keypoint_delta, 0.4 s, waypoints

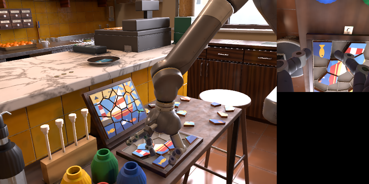R 67 467 690, -4 100 3, -77 -5 64, 55, tips 0 -40 175, 30 124 158, 0 38 178, -30 123 159. Base. Camera 517, -1 33 94, 100 3 0

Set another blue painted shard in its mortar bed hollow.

R509480530488499497516501503t500503500i500502499m500496500r500502499 B500500500
